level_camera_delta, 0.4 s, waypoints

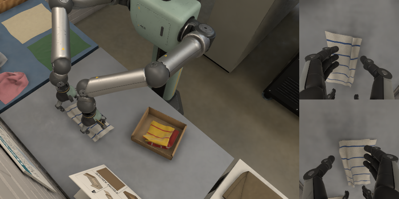R -317 1128 613, 2 100 0, 73 -1 68, 76, tips 0 -47 145, 23 46 146, 0 46 146, -23 45 147. L -185 1131 494, 1 100 1, -66 1 -75, 55, tips 0 38 145, 23 -35 147, 0 -35 147, -23 -34 147. Base. Camera 1202, 7 86 50, 100 -8 0

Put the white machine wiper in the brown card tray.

R479472541500503501499t500500500i500500500r500500500 L497485513499469500489t500494500i500504500m500504500r500503500 B500500500
